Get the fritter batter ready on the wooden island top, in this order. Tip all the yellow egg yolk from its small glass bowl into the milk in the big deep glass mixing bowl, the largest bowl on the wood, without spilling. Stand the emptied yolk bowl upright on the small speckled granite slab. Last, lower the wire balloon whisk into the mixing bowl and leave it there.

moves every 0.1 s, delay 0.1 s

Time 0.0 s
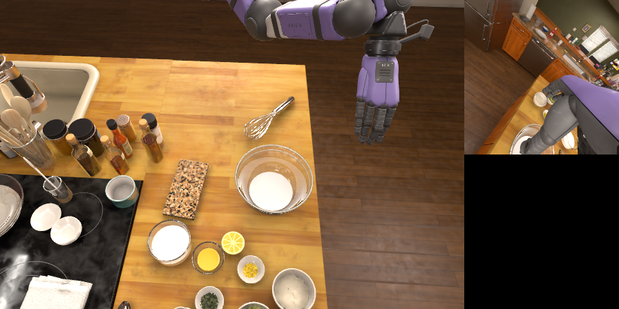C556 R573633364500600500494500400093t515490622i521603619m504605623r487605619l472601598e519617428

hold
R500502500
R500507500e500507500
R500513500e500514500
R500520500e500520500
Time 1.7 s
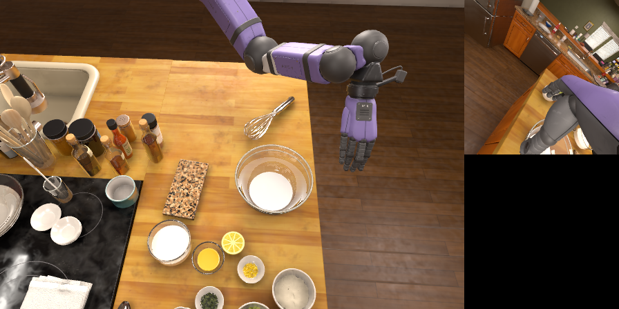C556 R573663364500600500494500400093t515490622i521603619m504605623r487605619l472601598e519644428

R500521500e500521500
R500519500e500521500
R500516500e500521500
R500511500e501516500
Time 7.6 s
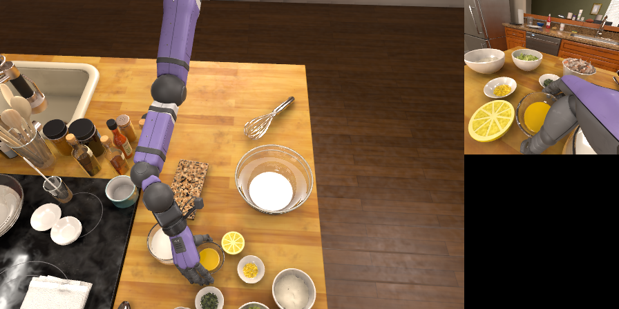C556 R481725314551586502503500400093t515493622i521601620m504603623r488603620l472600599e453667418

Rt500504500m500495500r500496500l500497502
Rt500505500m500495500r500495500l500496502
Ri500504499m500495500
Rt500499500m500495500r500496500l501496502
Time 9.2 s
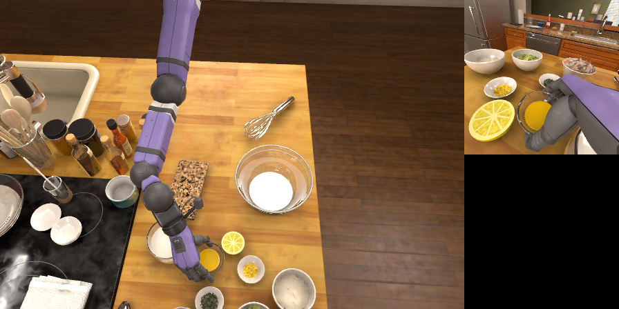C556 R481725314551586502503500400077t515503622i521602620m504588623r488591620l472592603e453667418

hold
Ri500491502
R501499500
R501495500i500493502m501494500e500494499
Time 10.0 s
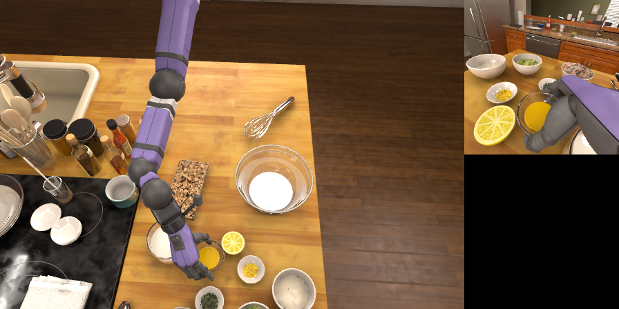C556 R481719314551586502503500400077t515502622i521600620m504587623r488589620l472590604e452663418

R500471500e500477500
R500473500e500477500
R500477500e500477500
R500478500t502516500e500477499
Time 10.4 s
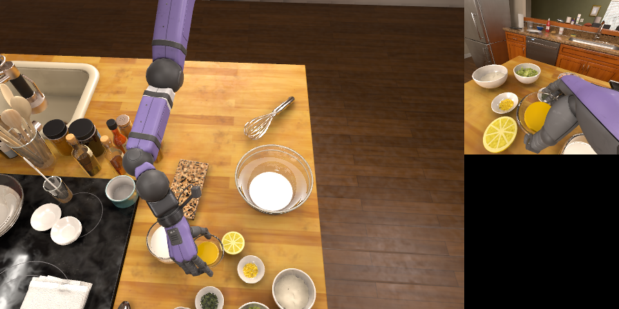C556 R481707314551586502503500400077t515502622i522600620m504587623r488589620l472590604e452653418

R500478500e500477499
R500478500e500477499
R500477500e500477500
R500477500e500477500
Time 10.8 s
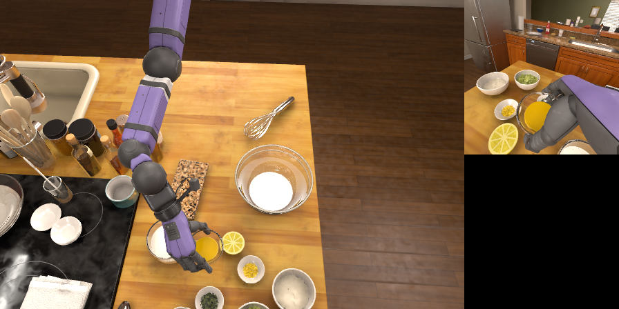C556 R481698314551586502504500400076t515502622i522600620m504587623r488589620l472590604e452644418

R500476500e500477500
R500477500e500477499
R500478500e500477499
R500483500e500476499
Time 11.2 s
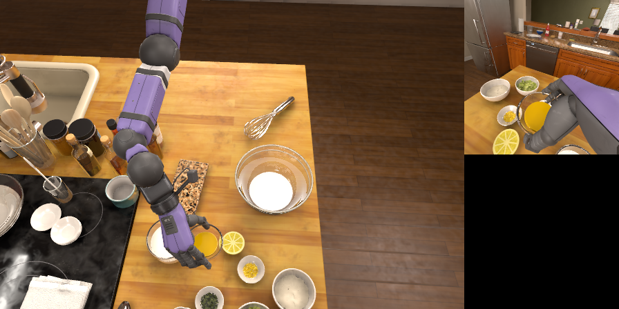C556 R481689314551586502503500400076t515502622i522600620m504587623r488589620l472590604e452634418

R500489500e500482499
R500495500
hold
hold
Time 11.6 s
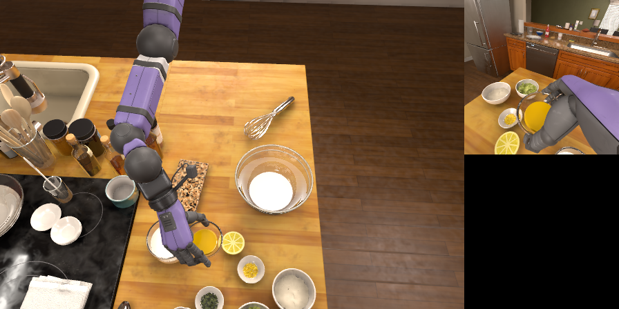C556 R481685314551586502503500400076t515502622i522600620m504587623r488589620l472590604e452627418

hold
hold
R507495505
R516491513
R526493523500499500500
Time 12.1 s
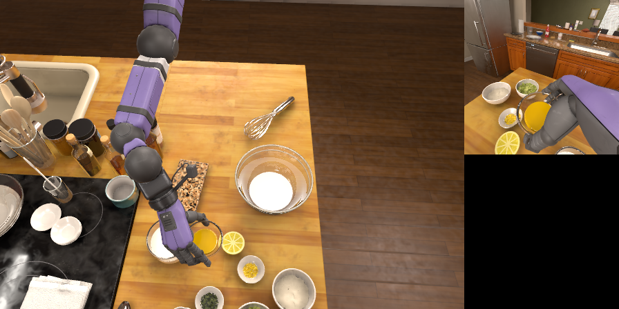C556 R481684314551586501503500400076t515502622i522600620m504587623r488589620l472590604e453629419

R530497528500497500500
R534501532501495500500
R535503535501493499500
R535504537500491499500
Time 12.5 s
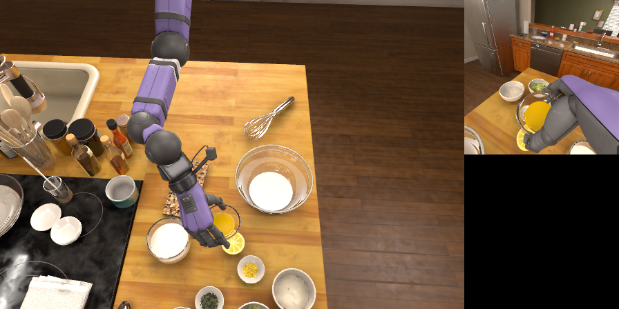C556 R493683325551586503507500400076t515502622i522600620m504587623r488589620l472590604e458640428

R533506537500491500500
R533506537500491500500
R532507538501491499500
R528508536501492499500
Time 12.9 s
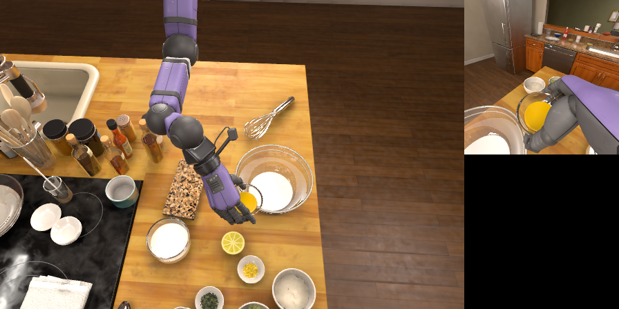C556 R507685341550586509519500402076t515502622i522600620m504587623r488589620l472590604e463648437

R524509531500494500500
R518509525500495500500
R512509518
R506506508
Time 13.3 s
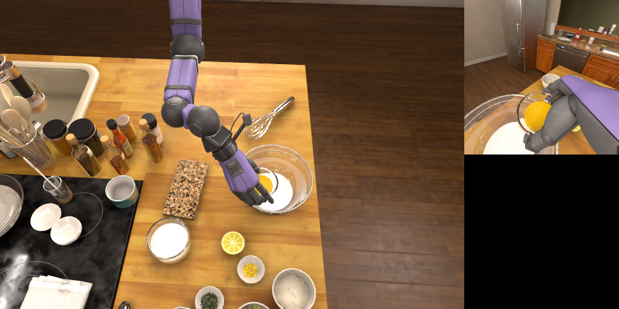C556 R518689354549586514528500404076t515502622i522600620m504587623r488589620l472590604e466653445

R502503503500499500500
Ri499494501
hold
R500499500
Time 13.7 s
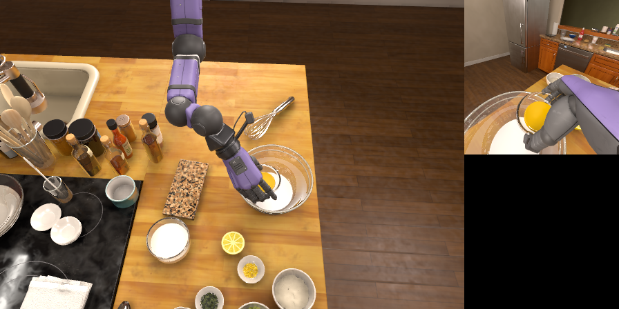C556 R519690356549586515529500404076t515502622i521600620m504587623r488589620l472590604e467654447

R500498500498500502500
R501497500495500505500
R501496501492500508500
R501495501490500510500
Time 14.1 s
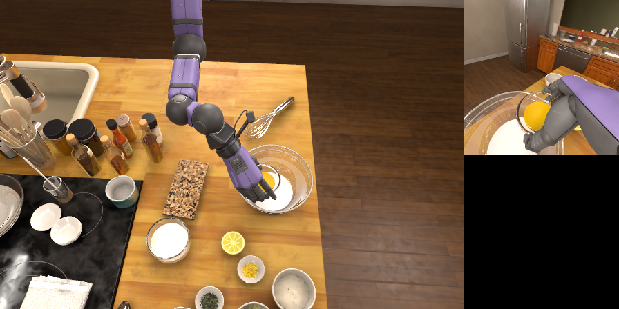C556 R519690356546588512529498404076t515502622i521600620m504587623r488589620l472590604e467655448

R502496501488500512500
R502496501486500513500
R503497503485500514500
R503498503485501514500
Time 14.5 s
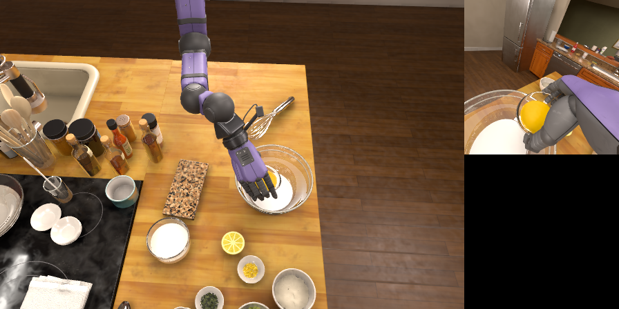C556 R519688356532595498531487406076t516502622i521600620m504587623r488589620l472590604e470659457

R503499503486501514500
R503500503486500513500
R503501503487500513500
R503502504488500513500
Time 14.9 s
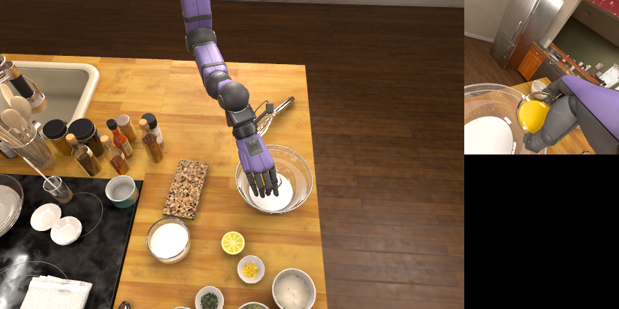C556 R520688356513597478534475409076t516502622i521600620m504587623r488589620l472590604e474662468

R503501503488500512500
R503501503488501512500
R503502504488501512500
R504501504488500512500t499516500
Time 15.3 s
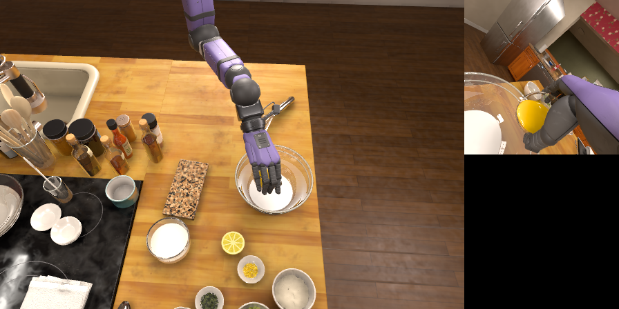C556 R520689357497593462539467414076t516502622i521600620m504587623r488589620l472590604e476663474

R504501504488500512500
R505501504488500512500
R505501505487500512500
R505501505487500512500
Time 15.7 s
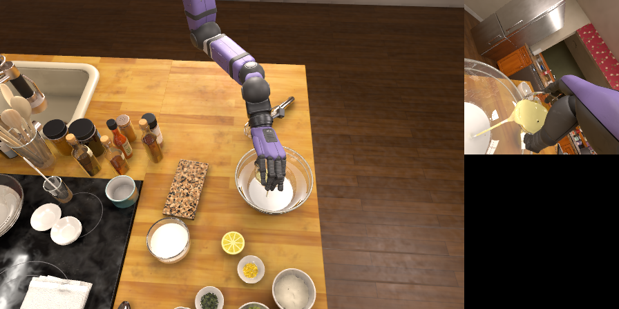C556 R521689359482583447546460421076t515502622i521600620m504587623r488589620l472590604e477664478

R505500505488500512500
R505499505488500513500
R505499505487500513500
R506499506487500513500
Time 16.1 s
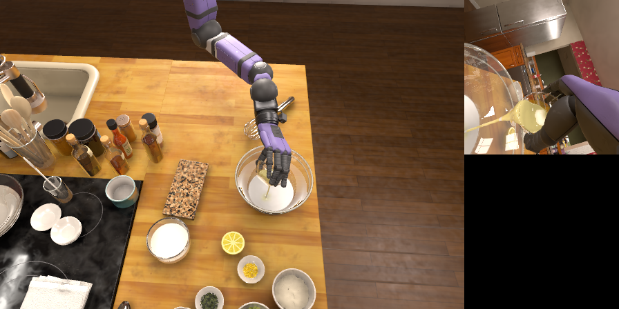C556 R523688360468568434553455428076t515502622i521600620m504587623r488589620l472590604e478664480

R506499505488500512500
R506500505488500511500
R505500504489501510500
R504501504490501510500
